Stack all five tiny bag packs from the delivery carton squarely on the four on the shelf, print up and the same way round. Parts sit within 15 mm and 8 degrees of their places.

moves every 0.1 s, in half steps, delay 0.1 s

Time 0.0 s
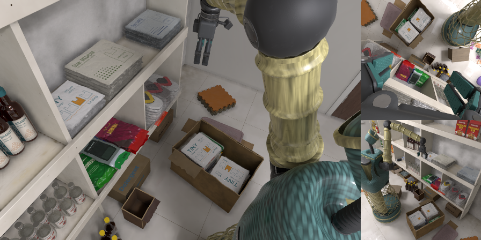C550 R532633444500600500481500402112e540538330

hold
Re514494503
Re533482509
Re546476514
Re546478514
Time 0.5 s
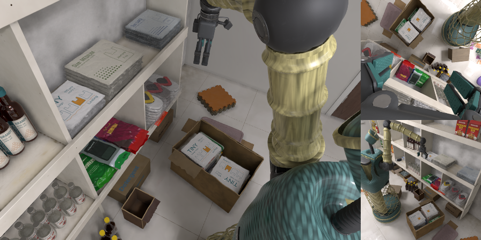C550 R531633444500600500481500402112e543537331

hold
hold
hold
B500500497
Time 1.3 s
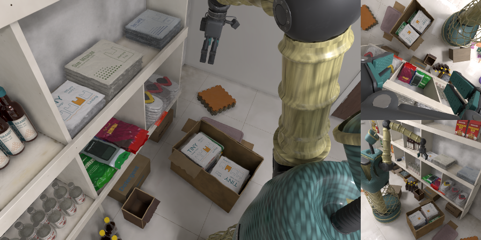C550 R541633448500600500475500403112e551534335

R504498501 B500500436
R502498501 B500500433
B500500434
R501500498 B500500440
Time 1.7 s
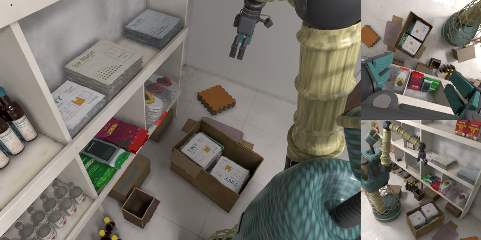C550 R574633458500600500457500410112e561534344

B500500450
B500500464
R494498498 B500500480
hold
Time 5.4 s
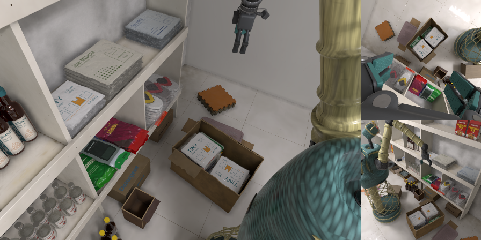C550 R569636473506599515486515402112e565518360

R359580505516450502500
R349580491518448505500
R343578478519448507500
R338572465518448509500
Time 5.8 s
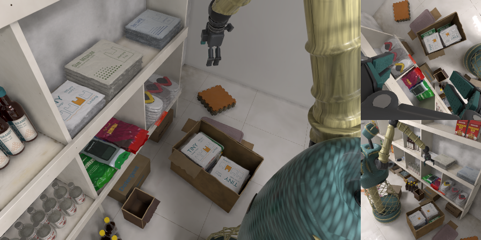C550 R539654474498596527522527406112e560522367

R336564452518448514500
R338556437517450517500
R342546426516454519500
R347534418517456522500
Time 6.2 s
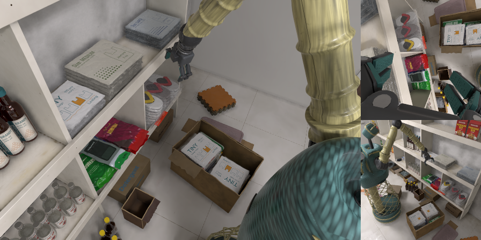C550 R504668464480591535552541425112e557526375

R355524410517460522500
R366512408515464523500
R380502406513466522500e503514542
R395494410511470521500
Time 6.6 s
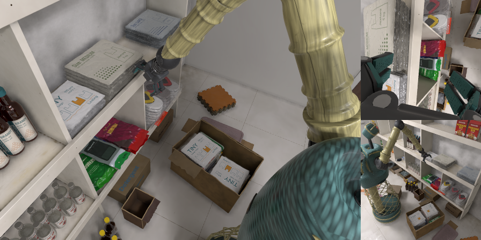C550 R472674446456582537564557449112e553530380

R409490418511476521500
R422486425509480521500e505514536
R436484432506482517500e509512538
R452482447505486515500e506508530
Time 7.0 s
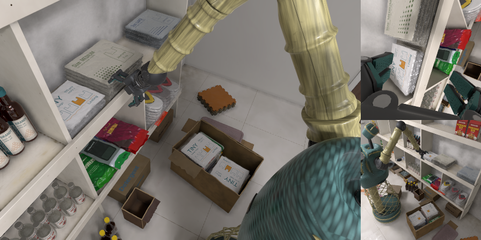C550 R452672428439571534563570466112e552533384

R465486458504490512500e504508523
R475490471503492508500e504506519
R487494484502496505500
hold
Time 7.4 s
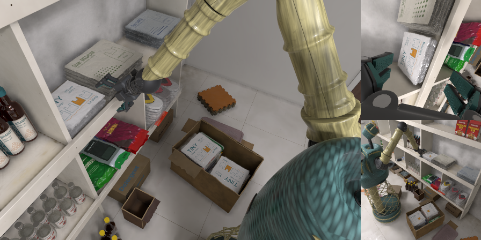C550 R443670419431565532559576473112e552535388

hold
hold
hold
R515524499500498500500
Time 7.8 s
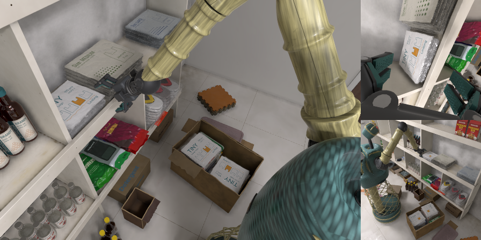C550 R443669418430564531559577474112e552535389

R532550501498496499500
R545572505498494499500e510540581
R552584505498494499500
R557590503497494501500
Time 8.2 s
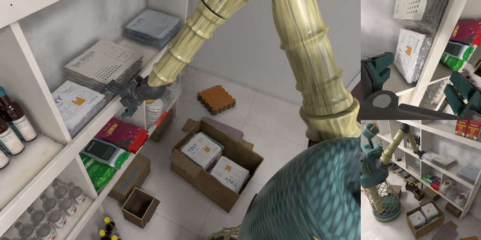C550 R449679418429565529560576475112e553540399

R556588500497492501500e510564592
R555588502498492499500e511568588
R557590503496494499500e509572583
R557590503496494499500e508574578
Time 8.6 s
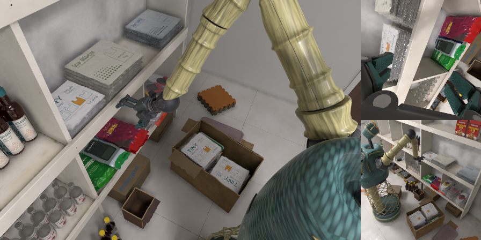C550 R462701419428565524561576477112e555557422

R557588503498492499500
R558586505498492499500
R562586507496492499500e522578566
R564586507497490497500e528578567
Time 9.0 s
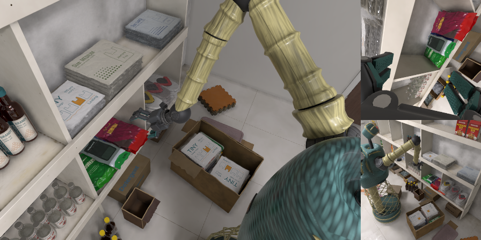C550 R473718420427566520563575479112e556570433

R565584510497490497500e530576561
R566580513500488496500e534572556
R568580513498488495500
R570578514498486495500
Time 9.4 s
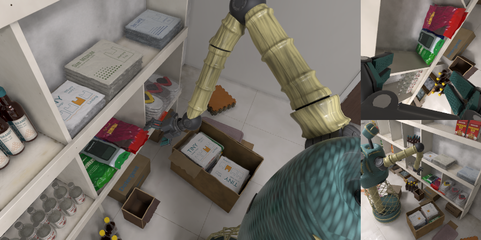C550 R487737423428568513566573483112e563586447

R571578517498486493500
R571576517498486493500e543562538
R573574517499484491500e553558540
R574572520499484491500
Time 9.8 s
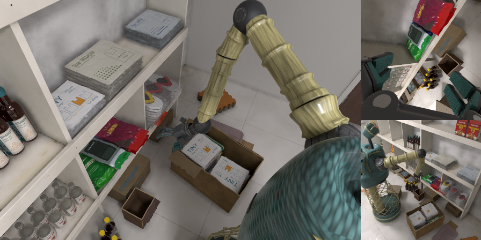C550 R503754426430571505571570489112e571601456

R573570522499484491500
R576572521499482491500
R576570521501482492500e555554525
R577568523502482490500e552548522
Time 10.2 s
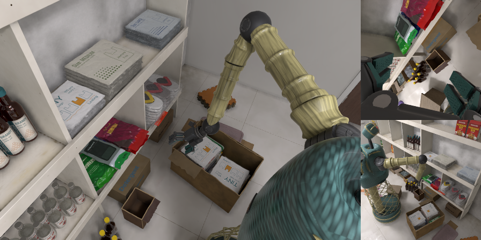C550 R519770431435576496576565499112e582613463

R578566526502482490500e550544519
R576564525502482490500e551542518
R579566524502480488497e554548515
R580564526502480488500e547542512
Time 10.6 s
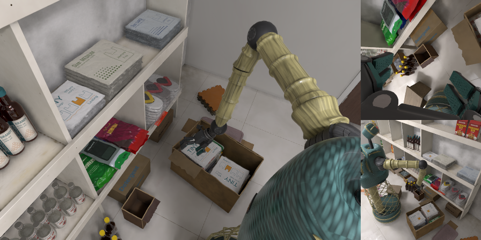C550 R536785436441580489580560511112e594624467

R581564529504480489496
R579562528504480489500e534540507
R580564526504480489500
R579562528504480489500
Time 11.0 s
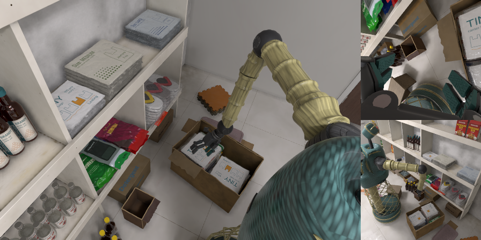C550 R554800443451585482582552525108e603633469

R579562528504480489500
R579562528506480490500
R580562526508480490500
R582564527508480490500
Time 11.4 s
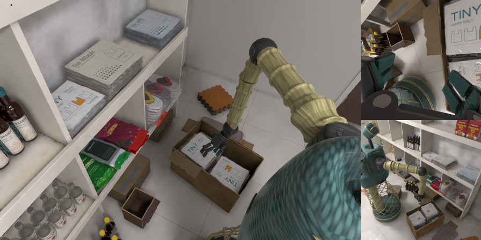C550 R571814449460589478580545539108e600642469

R579564528506480490500e482554491
R578562530508480490497
R579562528508480490500
R581562529508480490500
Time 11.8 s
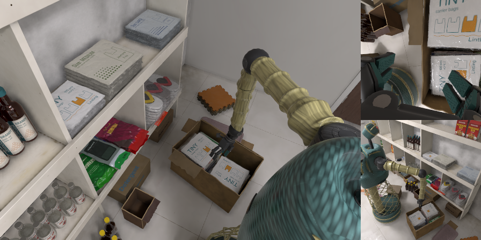C550 R589828455470593478576537554108e596655467

R579562528510480491500
R579562528510480491500
R581562529510480491500
R579562528509480493500e524568483
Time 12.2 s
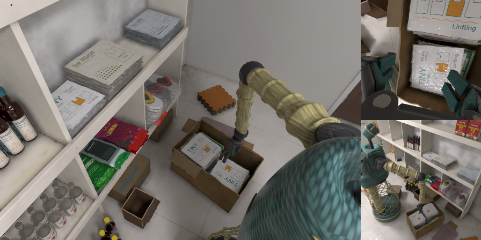C550 R606842462480596479568529567105e596669463

R577562528511480494500e532566483
R569554527511482494500e529558481
R558544522508486495500e524548481
R541530516506490496500
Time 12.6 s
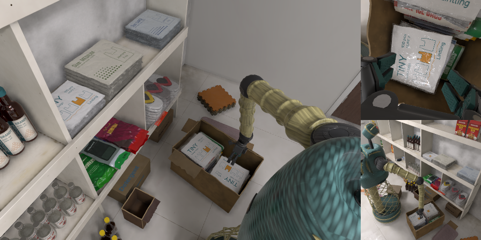C550 R623856468487598483559521578105e600684459

R529520509505494498500
R513508505
R504502501503498499500
hold
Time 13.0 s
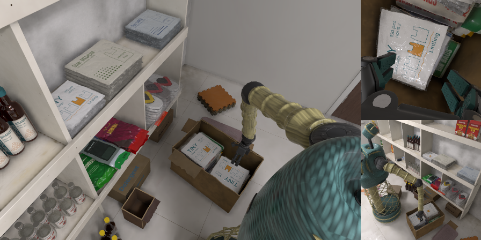C550 R630861470490598485555518582105e603690457

hold
hold
hold
R501498498
R501496498
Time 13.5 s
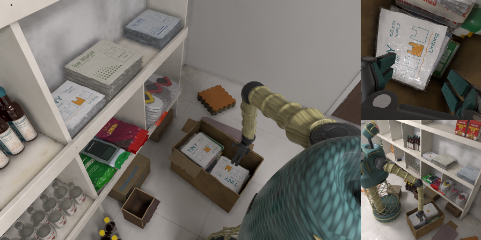C550 R630861470490598486554517582105e603690457

hold
R500498500
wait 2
R500522500503500497500
R500548500508500495500
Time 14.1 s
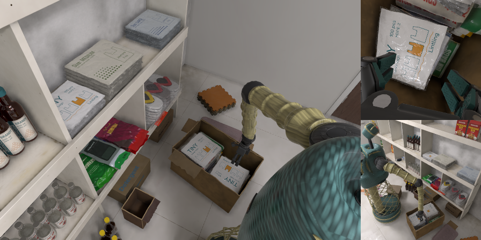C550 R630861470490598486554517582105e603690457

R500566500511500494500
R499570502514502492500
R499568502512500492500
R497560501509500493500
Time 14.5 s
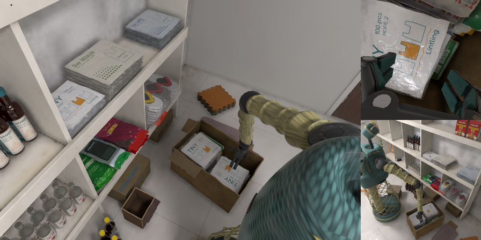C550 R630874470495600492555509583105e603702450

R500548500508500497500e509550467
R500534500e511536476
R500518500e505520487
Re501506496
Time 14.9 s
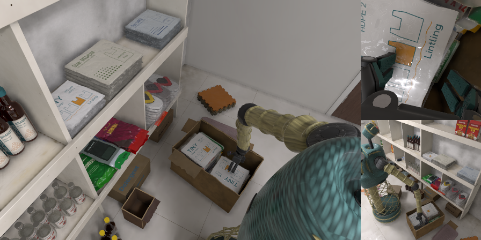C550 R630885470498600497556504583105e603714442

hold
hold
R500500500
hold
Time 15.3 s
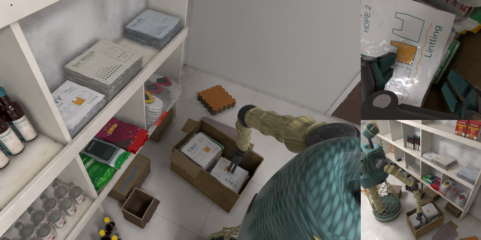C550 R630885470498600497556504583105e603715442

hold
hold
R499512502503500499500
R499524502
R500528500
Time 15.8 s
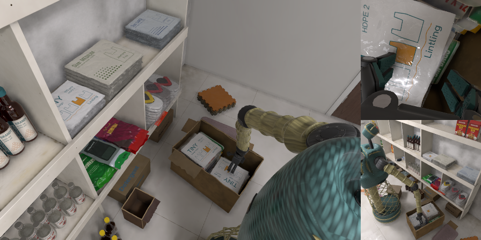C550 R630887471498600498556503583105e603716440

R500526500498500499486
R498514495
R493502491500500500472
R491498490
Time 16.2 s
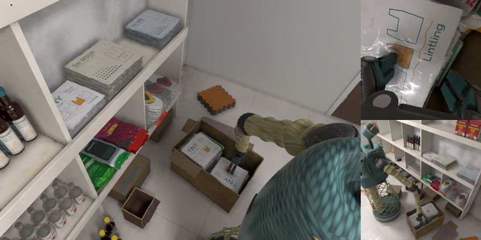C550 R629890470498600496555505583095e603722435

R492500488503500499490
R491500486502500501490
R491500486500500500490
R489502485500500500490
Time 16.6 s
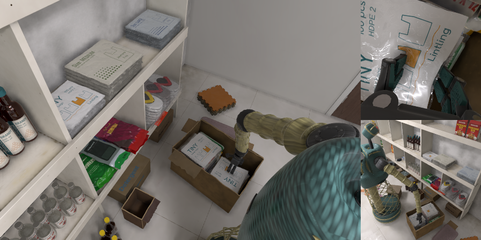C550 R628888468496600495556506583071e602719438

R489502483497500501490
R491504486497500501490
R494504489497500501490
R497502492500500500490
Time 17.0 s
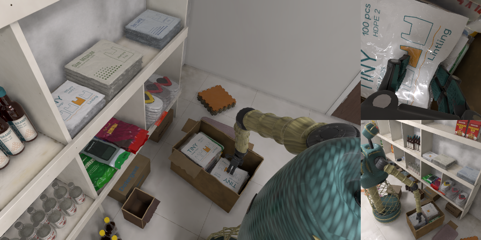C550 R626888466495600493555509583054e601717439

R498502495501500498490
R498502495501500498490
R497500497500500500490
R496500499502500501490e507496505
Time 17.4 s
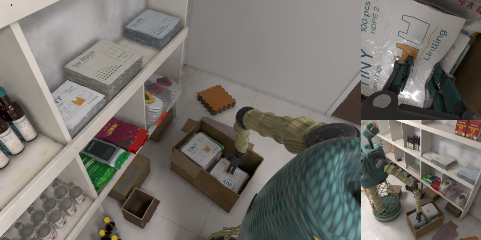C550 R626887465495600492556509583038e600716440

R498502499503500499490e507498503
R500504500501500498490
R498504499500500500490
R498504499500500500490
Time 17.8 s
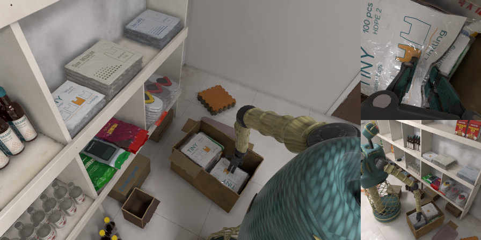C550 R625886465495600492556509583020e601715441

R500504500502500501490
R499504497503500499494
R499504497501500498494
hold
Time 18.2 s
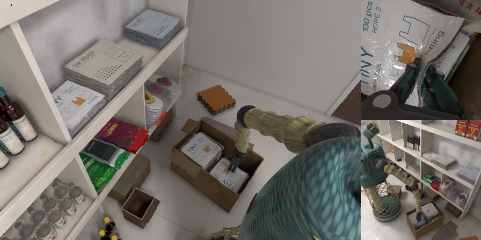C550 R626886465495600493556509583008e601715441

hold
hold
hold
hold
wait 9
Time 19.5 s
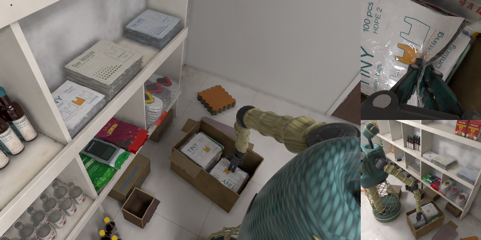C550 R625886465495600492556510582006e601715441

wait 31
R500478500
R500452500
R498436499499500502500
R499428497497500503500
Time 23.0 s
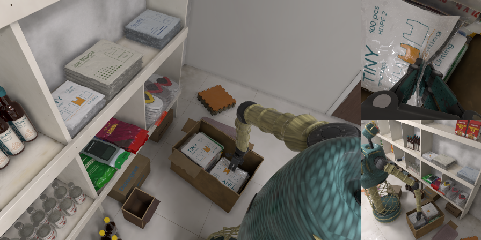C550 R625881465495600492556509583006e601709445

R500416500492500505500e504416551
R498406499484500509500e499414547
R499398497480500512500
R500392496478500513500
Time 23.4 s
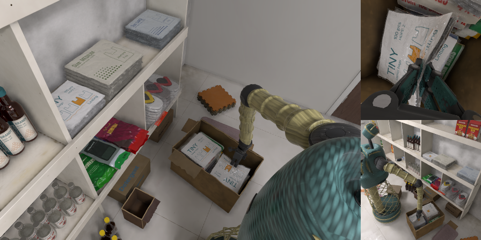C550 R625864464490599486555517582006e603691457

R500388496477500515500
R497388497477500515500
R497390497475500514500e498422523
R497390497475500514500e501426520
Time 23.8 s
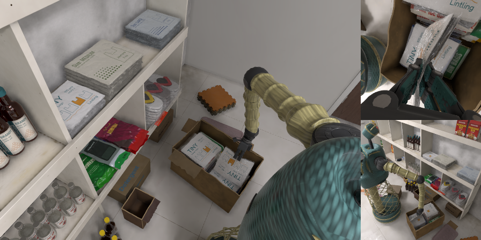C550 R625841464480594472552534578006e603672464

R499388497477500515500e506426517
R495388496477500515500e503428514
R482392491477502515500e502432511
R466398489478506513500e501430509
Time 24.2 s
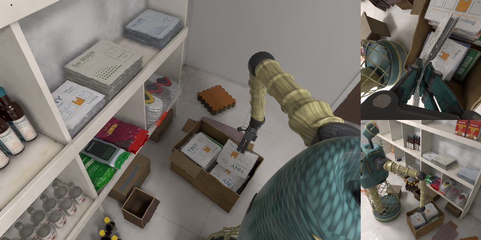C550 R624817463471586458548551571006e604655468

R446410485483512511500e492434505
R434428483488514508500e489440502
R454458486492510505500e489468500
R483484494e494494500
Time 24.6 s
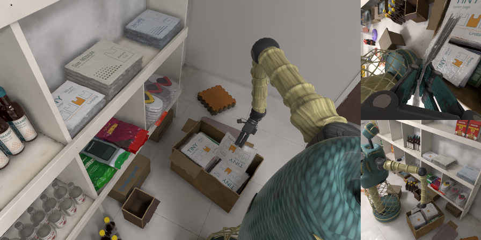C550 R614798461461578451549562561006e602639469

Re500502500
hold
R500498500
hold
